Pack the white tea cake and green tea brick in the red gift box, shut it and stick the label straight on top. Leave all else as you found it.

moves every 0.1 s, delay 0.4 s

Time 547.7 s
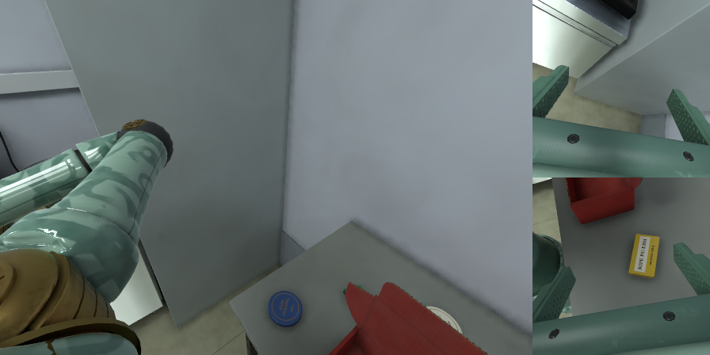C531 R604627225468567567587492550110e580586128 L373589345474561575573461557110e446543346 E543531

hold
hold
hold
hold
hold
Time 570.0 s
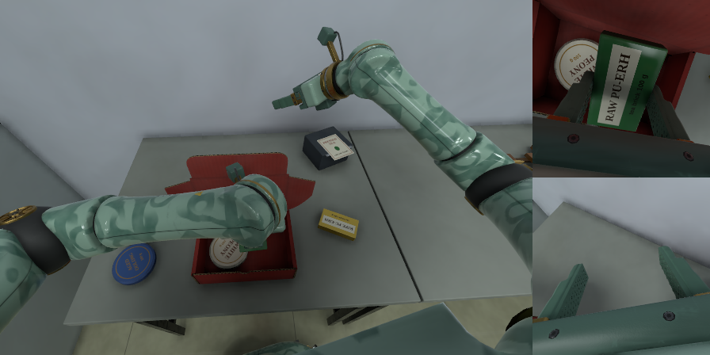C550 R513580378442559556569500572080e595576304 L491616308494593535599501512057e423573282 E485551

hold
hold
L499516499
L499532498
L499537498501500500500
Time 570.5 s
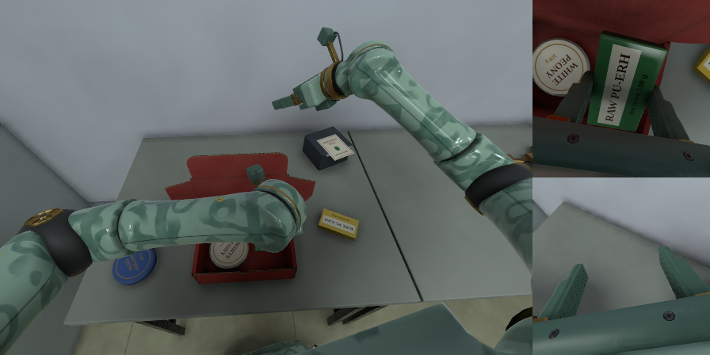C550 R513580378442559556569500572080e595576304 L500617309498592538600500505057e429575282 E485551

L499534498
L499531499
L500529499
L500523500
L500515502
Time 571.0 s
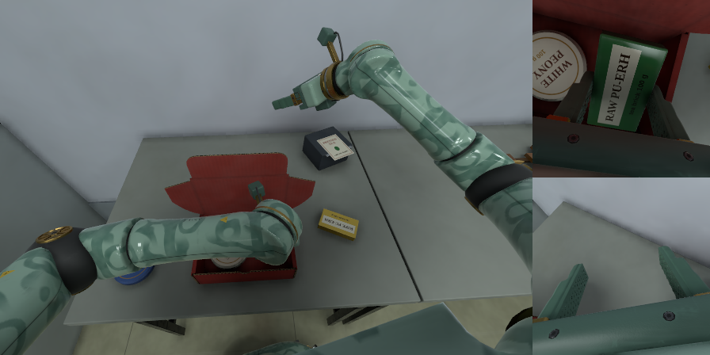C550 R513580378442559556569500572080e595576304 L499628308498592538600500505057e429582279 E485551

L500513503
L500515502
L500512500
L499505500501500500510
L500503499501500500508
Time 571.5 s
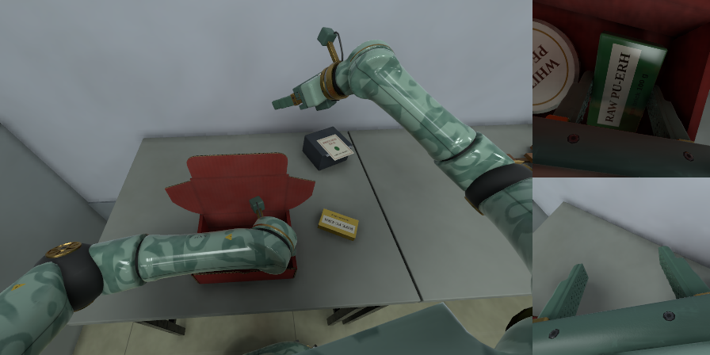C550 R513580378442559556569500572080e595576304 L499641309498592538600500505058e430587275 E485551

hold
hold
hold
hold
L500479500
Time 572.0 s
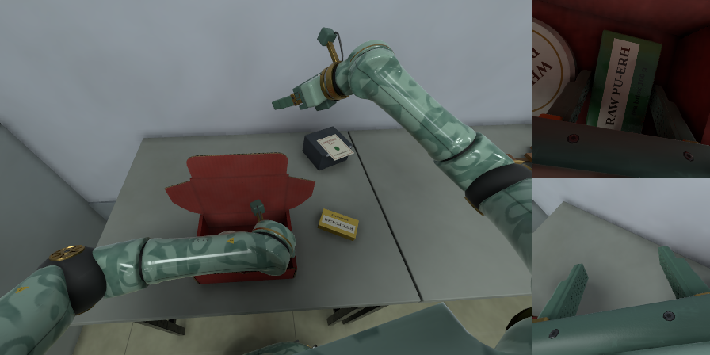C550 R513580378442559556569500572080e595576304 L499645309498592538600500504065e430588274 E485551

L500458499
L500450498
L499452497
L492454497500501499500e491481510
L483457497501502498515e480482506
L472463500501504496500
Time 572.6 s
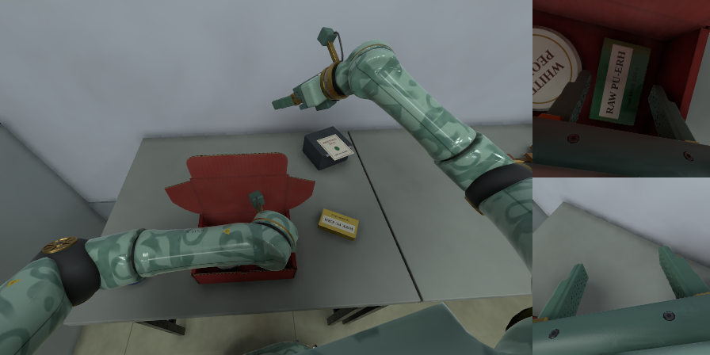C550 R513580378442559556569500572080e595576304 L499637309498592539600500504065e429585276 E485551

L465468504501506495500
L460469506502507495500
L459470507503506495500
L459472508504506495500e456494476
L458474509505507496500e457497470
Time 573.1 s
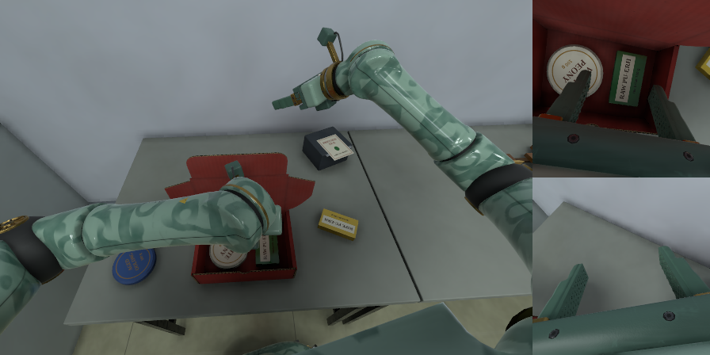C550 R513580378442559556569500572080e595576304 L490611308505591540600495500065e420576280 E485551

L456476509506507496500e459497466
L456477510507506496500
L455478511508506496500
L455479513509506497500
L455482516511506498500
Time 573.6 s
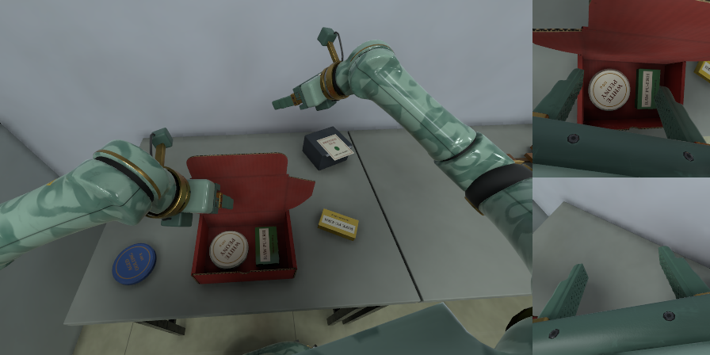C550 R513580378442559556569500572080e595576304 L468596313519587545598486486080e395571269 E485551

L456485520513506500500
L456488524515505502500
L458491527516504503500
L459492528517503504500
L462493526517503504500
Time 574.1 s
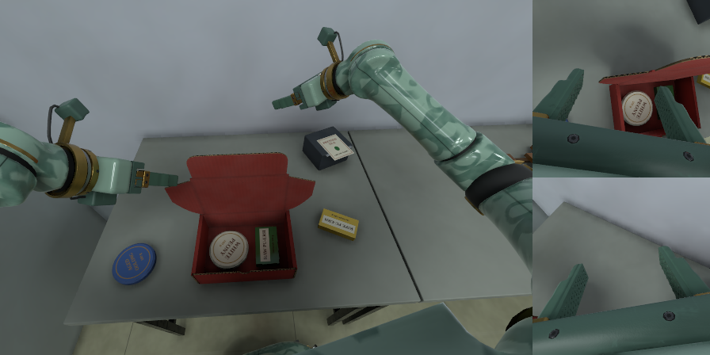C550 R513580378442559556569500572080e595576304 L444585320530577556595484472080e377569248 E485551

L477496516511501502500
L492499505504500501500
hold
hold
hold
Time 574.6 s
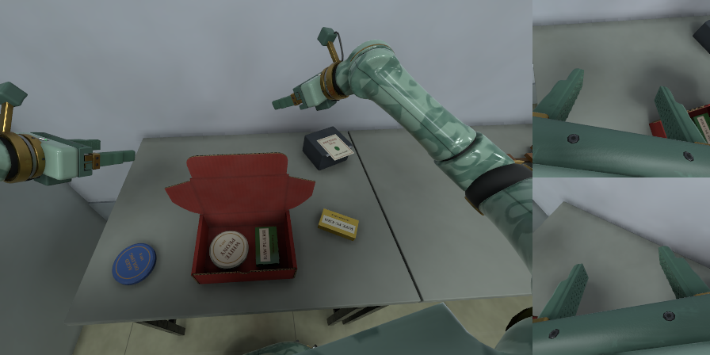C550 R513580378442559556569500572080e595576304 L422581334531560574593499462080e372569234 E485551

hold
L502500500
hold
hold
hold
B496501499
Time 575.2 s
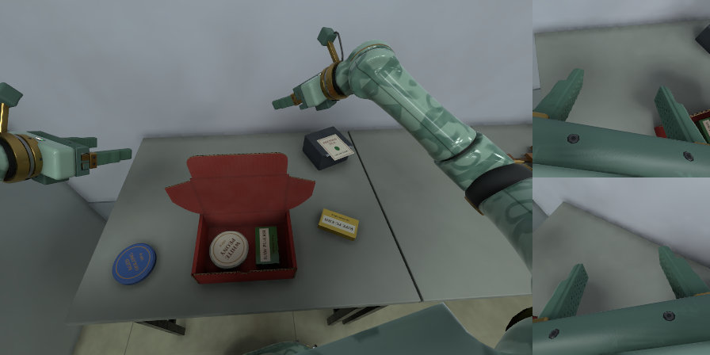C550 R513580378442559556569500572080e595576304 L422581335530559575593500463080e372570233 E485551

B485503495
B470505489
B458508485
B450510482
B448510481
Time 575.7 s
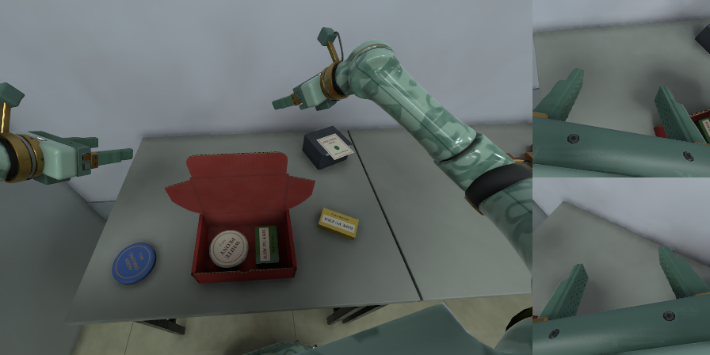C551 R513580378442559556569500572080e595576303 L422581335530559575593500463080e372570233 E485551

B453508483
B462507486
B475504491
hold
hold
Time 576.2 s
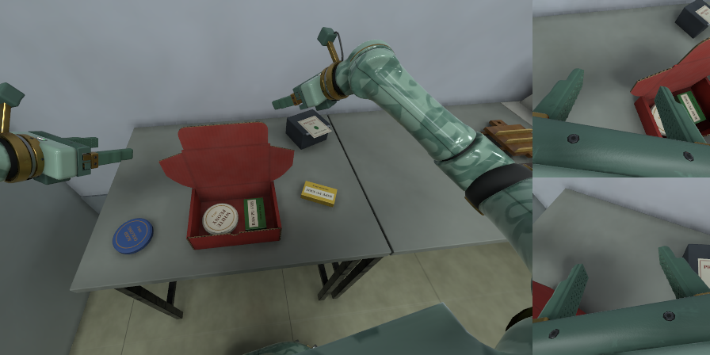C550 R513580378442559556569500572080e595576304 L422581335530559575593500463080e372570234 E485551

hold
hold
hold
hold
hold
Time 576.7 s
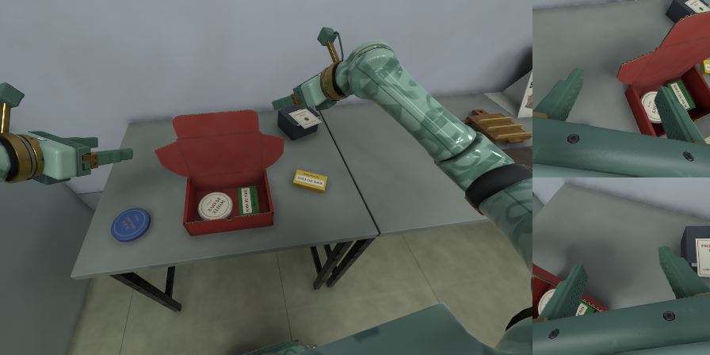C550 R513580378442559556570500572080e595576304 L422581335530559575593500463080e372570233 E485551

R498514487500503500500 L508514509
R496529474500505500500 L516528517
R495535471500506500500 L519534521
R494535471500506500500 L519534522
R494534470500506500500e499525478 L518534521
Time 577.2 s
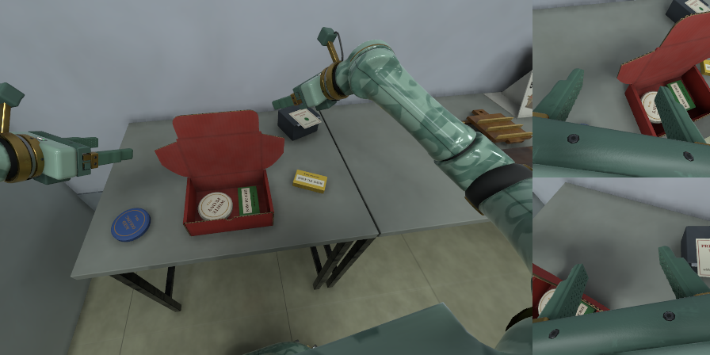C550 R513580378442559556569500572080e595576303 L422581335530559575593500463080e372570233 E485551

R495532472500506500500e497525478 L517532519
R497519483500504500500e498515486 L511520512
R499506494
hold
L500500499500501500500
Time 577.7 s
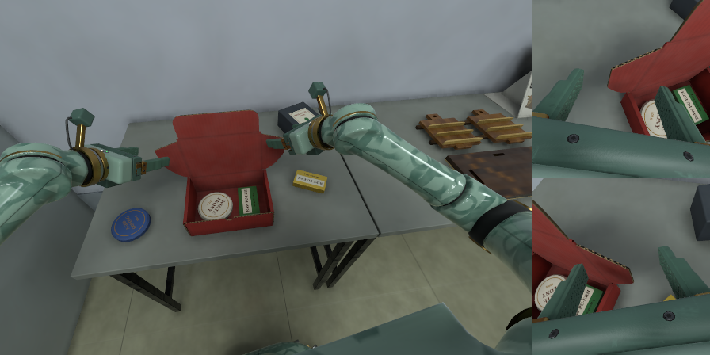C550 R510600362449559563578500563080e598587293 L432600347531559575593500462080e382581243 E485551

hold
hold
hold
hold
R500500499 L500499499
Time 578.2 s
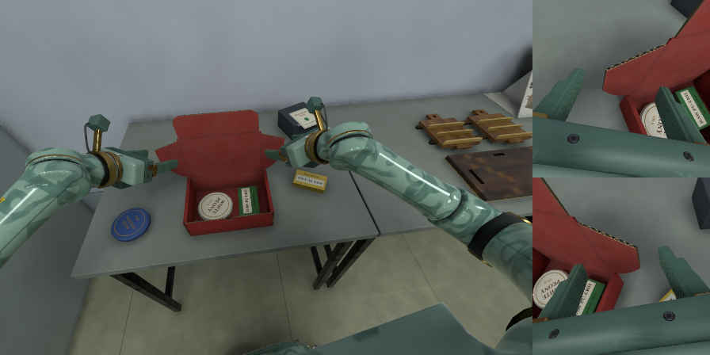C550 R509603359450559564579500561080e597591289 L434603349531559575592500462080e385584245 E485551

hold
hold
L500499500
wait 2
R494509505 L505509506
R487520510499500500500 L510519514500499500500
R484524513 L512524517
R485522511499500500500 L512521514500499500500
R488513499499501499500 L512512501499499501500
